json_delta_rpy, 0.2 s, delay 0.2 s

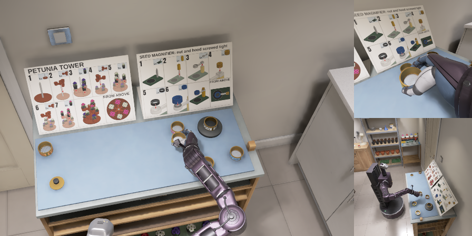R 612 -239 102, 43 59 -68, 81 -59 0, 51, tips 13 8 105, 20 71 105, 5 72 105, -9 35 47, -18 35 43. Base. Camera -326 -176 1551, 58 -3 -81, 1 -100 5

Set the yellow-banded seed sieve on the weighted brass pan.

{"arm": {"position": {"x": 30.8, "y": -35.4, "z": 1.3}, "rotation": {"roll": 0.0, "pitch": 0.2, "yaw": -7.7}, "grip": 0.44}}
